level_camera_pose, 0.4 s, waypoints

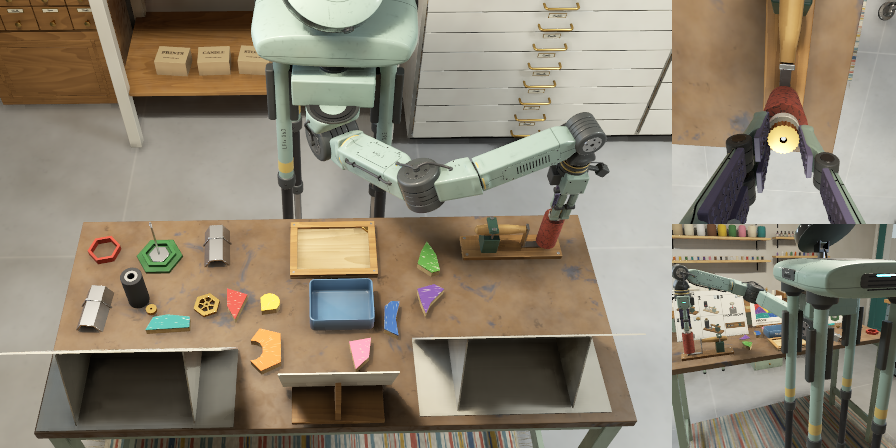R 540 1388 1161, 0 100 0, -9 0 100, 26. Base. Camera 1551, 1 78 62, 100 -1 0
R635847540500600500491500600026 B500500500

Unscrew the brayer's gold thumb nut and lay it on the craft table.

R635847540500600500414500551019
